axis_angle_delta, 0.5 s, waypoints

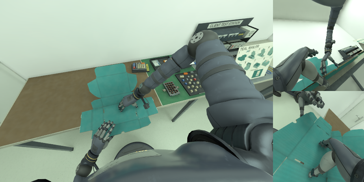R 409 -40 817, 1 3 -100, 2 100 3, 96, tips 15 -12 123, 21 106 124, 5 105 125, -13 107 122, -28 103 103. L 277 80 863, 65 -71 -28, -19 21 -96, 96, tips 16 16 122, 21 -106 124, 4 -106 125, -13 -107 122, -28 -104 102. Base. Head -15 54. Camera 118 -20 1426, 57 -15 -81, -26 -97 0

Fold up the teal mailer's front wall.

right position: -0.1 -0.2 -1.2; rotation: -0.74 0.57 -0.37 1.9; thumb: 0.2 0.2 0.0; index: 0.0 0.0 0.0; middle: 0.0 0.3 0.2; ring: -0.1 0.0 0.0; little: 0.0 0.1 -0.1
left position: 6.2 -0.8 5.0; rotation: 0.73 0.68 0.02 12.2; gripper: 9.3; thumb: -0.2 -0.6 0.2
base: 0.0 0.0 0.0
